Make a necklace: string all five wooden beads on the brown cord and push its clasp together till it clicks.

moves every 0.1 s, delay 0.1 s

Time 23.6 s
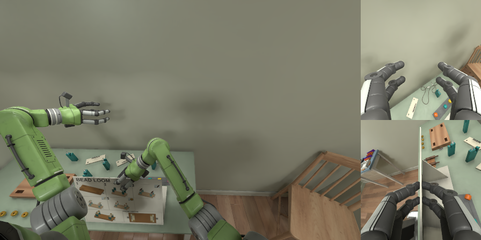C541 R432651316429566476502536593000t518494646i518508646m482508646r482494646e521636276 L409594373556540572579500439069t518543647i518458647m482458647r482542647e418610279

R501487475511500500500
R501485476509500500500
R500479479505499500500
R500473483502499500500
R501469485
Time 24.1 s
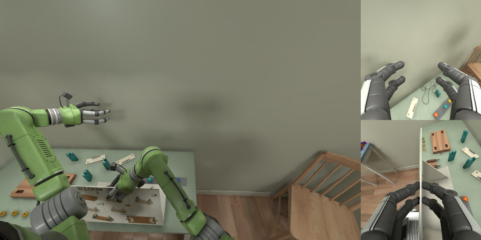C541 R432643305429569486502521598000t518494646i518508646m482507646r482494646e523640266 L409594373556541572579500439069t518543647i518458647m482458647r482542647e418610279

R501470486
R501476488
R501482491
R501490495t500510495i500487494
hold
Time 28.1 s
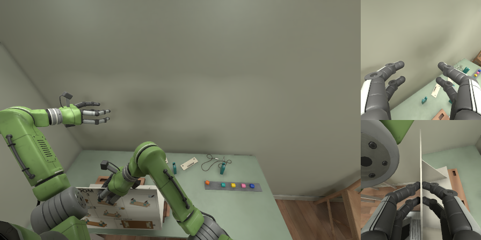C541 R432631299430570486502521598000t518494646i518508646m482507646r482494646e523636267 L409594373556540572579500439069t518543647i518458647m482458647r482542647e421610279

B501540500
B501535500
B501530500
B501526501
B501521501
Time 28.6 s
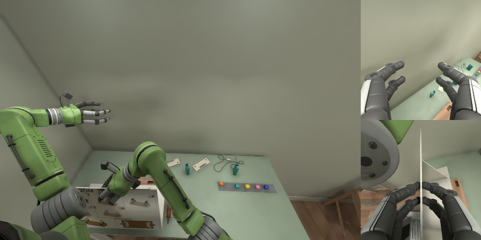C541 R433631299430570486502521598000t518494646i518508646m482507646r482494646e522636267 L409594373556540572579500439069t518543647i518458647m482458647r482542647e420610279

B501515500
B501509500
B500504500
hold
hold
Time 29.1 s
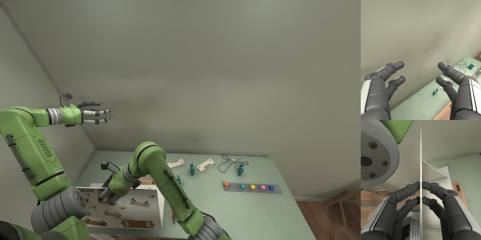C541 R433631299430570486502521598000t518494646i518508646m482507646r482494646e521636267 L410594373556541572579500439069t518543647i518458647m482458647r482542647e419610279

hold
hold
hold
hold
hold
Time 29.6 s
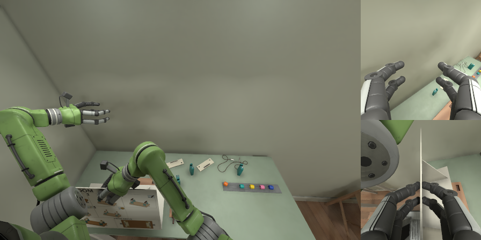C541 R432631299430570486502521598000t518494646i518508646m482507646r482494646e520636267 L409594373556540572579500439069t518543647i518458647m482458647r482542647e418610279

hold
hold
R503500508
R504501520
R505502531500501501500
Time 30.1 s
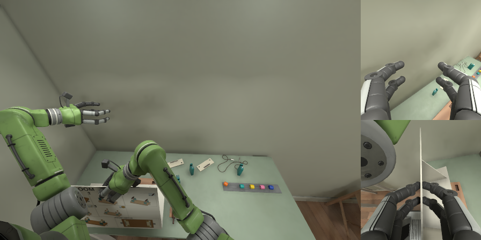C541 R432631302429569486502521598000t518494646i518508646m482507646r482494646e520636268 L409594373556541572579500439069t518543647i518458647m482458647r482542647e417610279

R506503536501502501500
R507505535
R507506530
R505509518500501500500
R503511507
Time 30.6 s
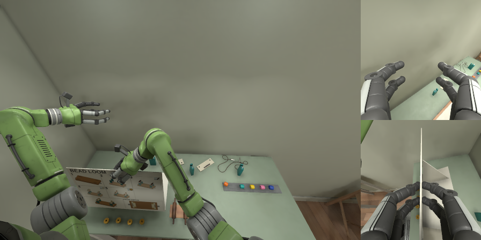C541 R435634319429569487503521598000t518494646i518508646m482507646r482494646e520633275 L409594373556541572579500439069t518543647i518458647m482458647r482542647e418610278

R502512501501501500500
R501512499m500488495
R501510502499500501500
R502510506497500501500
R502507511495500500500
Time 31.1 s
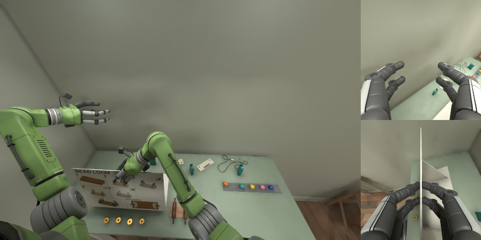C541 R435641322429569487503522597000t518494646i518508646m482508646r482494646e521635276 L409594373556540572579500439069t518543647i518458647m482458647r482542647e418610279

R502505515493500500500
R502504517492500501500
R502505516492501501500
R502505516492501500500
R502505516492500500500
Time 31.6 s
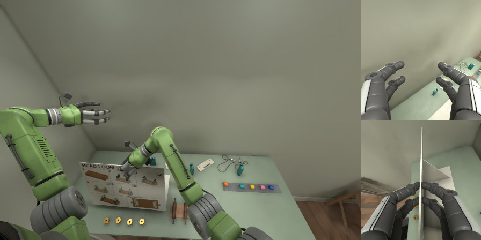C541 R435645330428566478504535594000t518494646i518508646m482508646r482494646e521631282 L409594373556541572579500439069t518543647i518458647m482458647r482542647e418610279

R503505516492500501500
R503507515492500501500
R502506513493500500500
R501504510495500500500
R501502505497501500500
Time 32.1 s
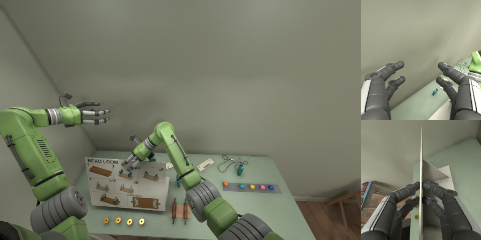C541 R435648338428562468503548587000t518494646i518508646m482508646r482494646e519625291 L409594373556541572579500439069t518543647i518458647m482458647r482542647e418610278

hold
hold
hold
Rt500508496i500490496m500490496r500509496
Rt500503499i500496499m500496499r500503499 L501499499
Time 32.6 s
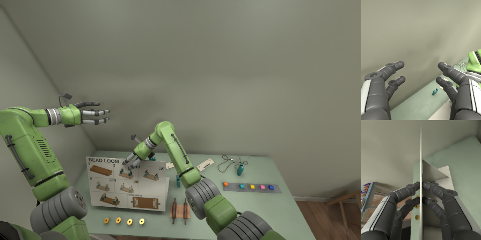C541 R435649339428561468504550587000t518494646i518508646m482508646r482494646e519623293 L409594373556541572579500439069t518543647i518458647m482458647r482542647e418610279

Rt500499500i500501500m500501500r500499500
Rt500499500i500501500m500501500r500499500
Rt500498500i500502500m500502500r500498500
Rt500498500i500502500m500502500r500498500
Rt500494500i500506500m500506500r500494500
Rt500488500i500511500m500511500r500489500
Rt500484500i500515500m500515500r500484500
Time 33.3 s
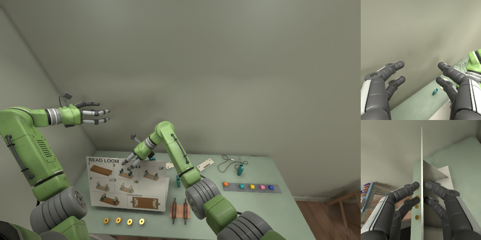C541 R435649339428561468504550587008t518489646i518513647m482513647r482489646e519623293 L409594373556541572579500439069t518543647i518458647m482458647r482542647e417610279

Rt500486500i500513500m500513500r500485500
Rt500491500
hold
hold
hold
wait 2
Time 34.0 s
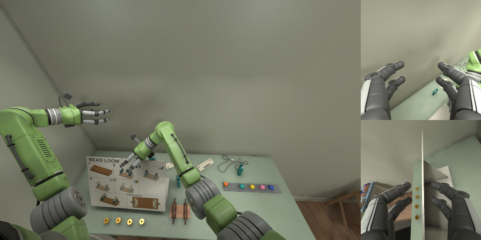C541 R435649339428561468504550587039t518472647i518528647m482528647r482472646e519623293 L409594373556541572579500439069t518543647i518458647m482458647r482542647e418610279

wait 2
R502498499
R506492503
R511484507
R516478511
R519475512500499500500
R524475511
